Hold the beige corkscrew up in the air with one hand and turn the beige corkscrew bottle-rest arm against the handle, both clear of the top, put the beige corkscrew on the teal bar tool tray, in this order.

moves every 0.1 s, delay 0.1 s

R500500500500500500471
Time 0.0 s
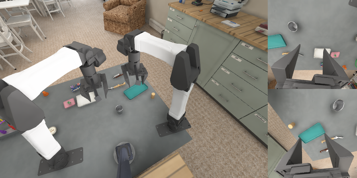C552 R504624352502600498404501471075 L454623328499600498404499472075

R499501502500498501500
R497502504501494501500
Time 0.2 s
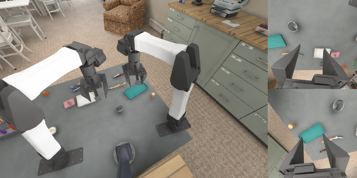C552 R504624352502600498404501471053 L454623328499600498404499472075

R493506508501486503500
R489509515502480505500
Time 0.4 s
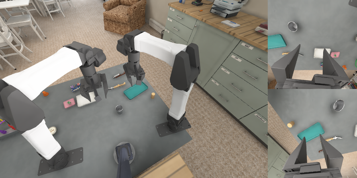C552 R504624353501600499406500466046 L454623328499600498404499472075

R485512518502474506500
R484513519503472507500
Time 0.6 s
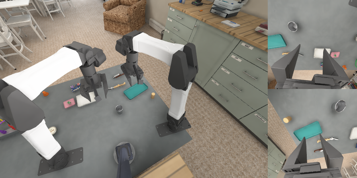C552 R501626356497600500412497452046 L454623328499600498404499472075

R484514519503470507500
R484513520503470507500
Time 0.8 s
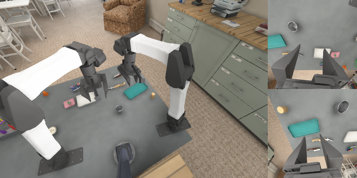C552 R498629359492600500424494435046 L454623328499600498404499472075

R484514520503470507500
R484514518503470507500
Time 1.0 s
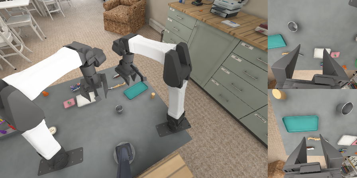C552 R496631363488599500439493421046 L454623328499600498404499472075

R484514517503470507500
R484513519503470507500
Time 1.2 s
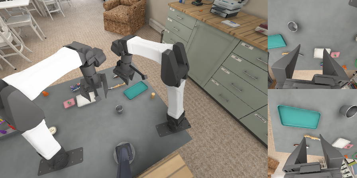C552 R493634367483599499457492410046 L454623328499600498404499472075

R483513519503470507500
R484513520503470507500
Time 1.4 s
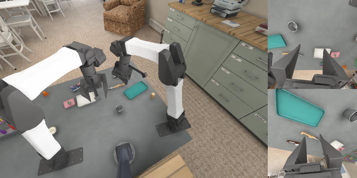C552 R489637370479598497477492403046 L454623328499600498404499472075

R485514520503471507500
R486515520503471507500
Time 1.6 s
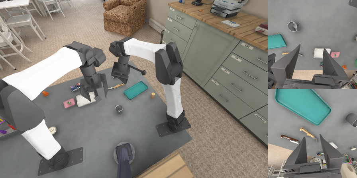C552 R486639374475597494498493400046 L454623328499600498404499472075

R486517519502472507500
R486520518502474506500
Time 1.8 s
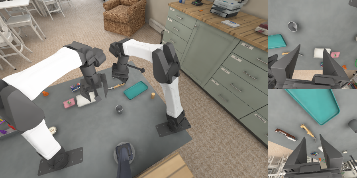C552 R484642378472596491518496402046 L454623328499600498404499472075

R488520515502479505500
R491516511502486504500
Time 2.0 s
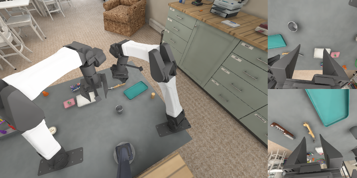C552 R481646381471595487535498406046 L454623328499600498404499472075

R495509507501492503500
R497504504
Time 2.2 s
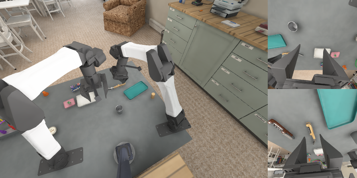C552 R480649382470594485543500410046 L454623328499600498404499472075

hold
hold
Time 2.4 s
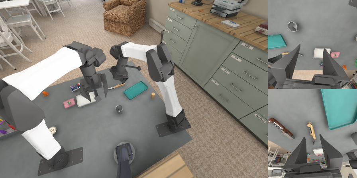C552 R479649383469594485544500410046 L454623328499600498404499472075

R500503501
R500508502
R501516502
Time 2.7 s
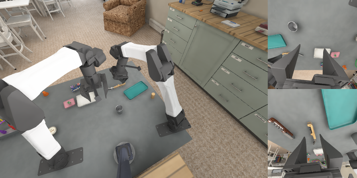C552 R479649383469594485544501410046 L454623328499600498404499472075

R502523502499499500500
R502526502
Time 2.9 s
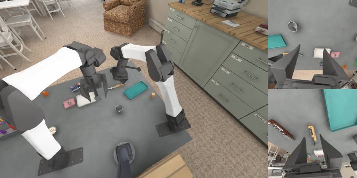C552 R480653383469594485544501410046 L454623328499600498404499472075

R502522502
R502515501
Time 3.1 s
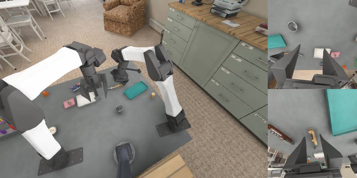C552 R480657384469594485545500411046 L454623328499600498404499472075

R501508500
hold
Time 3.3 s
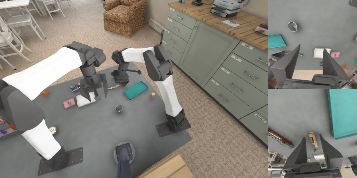C552 R480659384469594485545500411046 L454623328499600498404499472075

hold
R501503499499500500460
R501503499499500499460
R501503500500500499460
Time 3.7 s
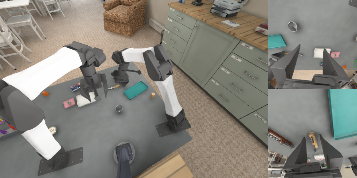C552 R480659384469594485545500411046 L454623328499600498404499472075

R502502501500500500500
R501502501
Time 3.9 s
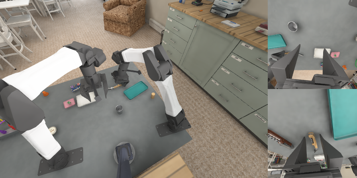C552 R480660384470594485545500411046 L454623328499600498404499472075

R500502499500500500460
R500502500500500500478
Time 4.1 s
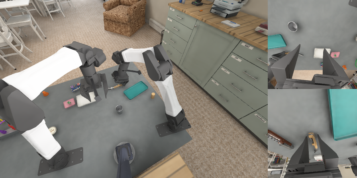C552 R480660384469594485545500411022 L454623328499600498404499472075

hold
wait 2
R500497500 L504503504501497497460
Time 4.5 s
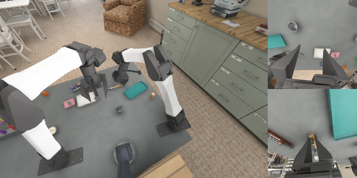C552 R480660384469594485545500411015 L454623328499600498404499472075

R500490500 L509507508503494494460
R502479501500499500500 L516512514506489490460
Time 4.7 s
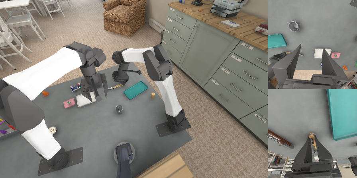C552 R480659384470594484545500411015 L455624329502600499405502469060

R504468500 L523516519508485485460
R512459496501496501500 L527520524510482482469
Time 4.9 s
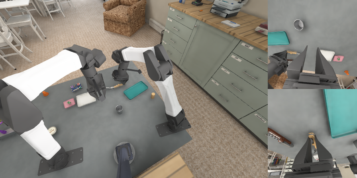C552 R481656383471594483546498411015 L459627332509599504408510462020

R522456492501494501500 L529522526511481481500
R532461488501492502500 L528522527510481482500
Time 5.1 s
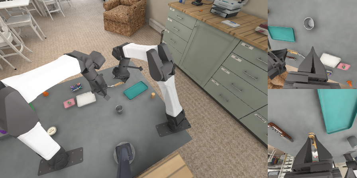C552 R484649382472594482549498413015 L465632337521597513416524452000

R537471485501491502500 L527519526509482482500
R535482483500491501500 L524514523508485485500
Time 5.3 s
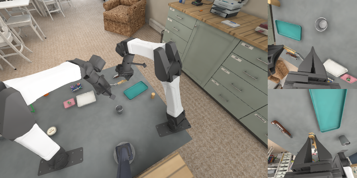C552 R491642380472594482554500416015 L470636342530593523426538444000

R527490486500493501500 L520509520506488489500
R516494491500496501500 L516504515504493493500
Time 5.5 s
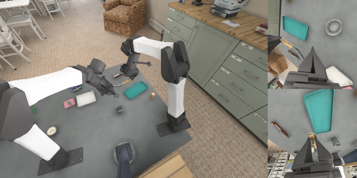C552 R498639377473594480558500419015 L475639347536588531436548439000

R507496495 L512503510502496496500
L506504504
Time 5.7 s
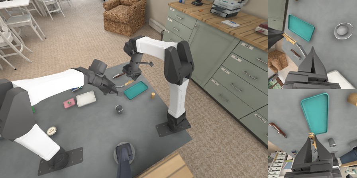C552 R501638376473594480560500420015 L478639350539585536441552438000

hold
hold
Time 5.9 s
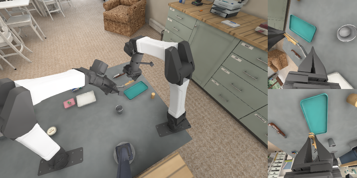C552 R501639375473594479560500420015 L479639351539585536442553438000

L500502499500500500500
hold
L501502499
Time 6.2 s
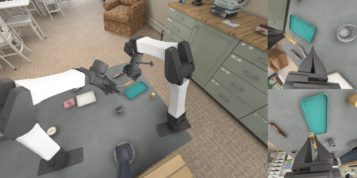C552 R501639375474594479560499420015 L479639351539585536443553438000

L501501500
L498501504500501500500
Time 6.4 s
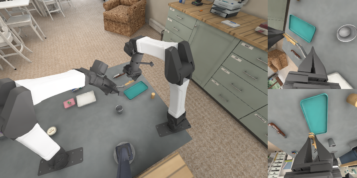C552 R501639375473594479560499420015 L479640351539585536442553438000

L496501508500502500500
L493501515500504500500
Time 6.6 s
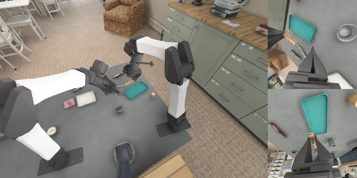C552 R501639375473594479560499420015 L478640351539585536442553438000

L489501521500506499500
L488500525501509498500
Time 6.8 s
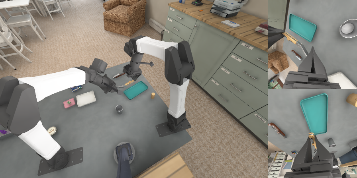C552 R501639375473594479560499420015 L477640355540585534440553440000

L489500526502511497500
L492501531504511496500
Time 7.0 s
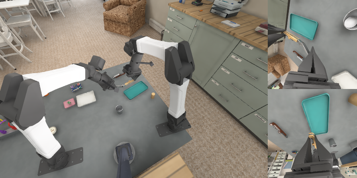C552 R501639376473594481560501420015 L475640358545584531437554445000

L496501534506510495500
L502501533506509494500
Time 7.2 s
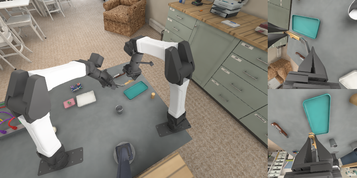C552 R501639377473594481560501420015 L474640363551581528434558452000

L507501531507508492500
L513500530508507490500
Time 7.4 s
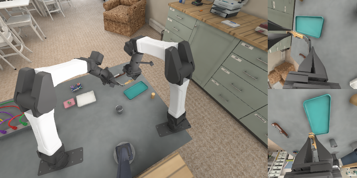C552 R501639377473595482560502420015 L476640368558578526435563458000

L519497527508507489500
L525494520508508488500
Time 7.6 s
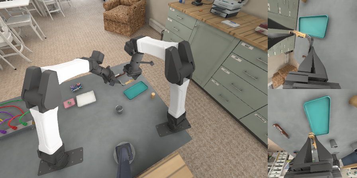C552 R501639377474595482559502419015 L479640371564573524436568463000

L527492515509508487500
L530490506509508487500
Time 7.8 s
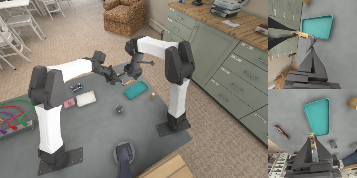C552 R502639378474595483559501419015 L483640373570568522440573468000

L531488497508509489500
L529487488506508491500
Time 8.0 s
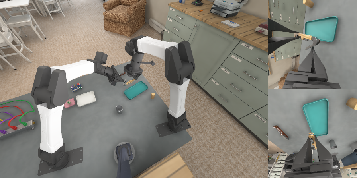C552 R503639377475595482559500419015 L487641374575563522443577473000

L527487482505507492500
L525488478503506494500
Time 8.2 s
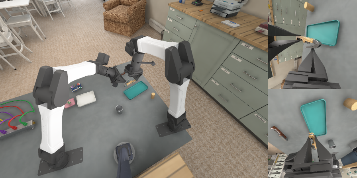C552 R504639376476595480559498419015 L490640372577560521444580476000

L523488476
L520488477
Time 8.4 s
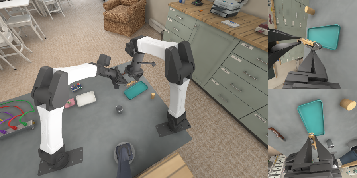C552 R505639374478595478559495419015 L493640370578559521445581479000

L519489479
L517489481499506495500
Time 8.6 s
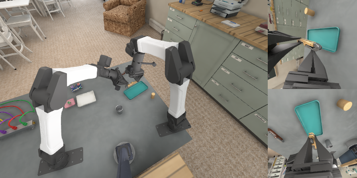C552 R505638373479595476559492420015 L494640368577559523444580479000

hold
hold
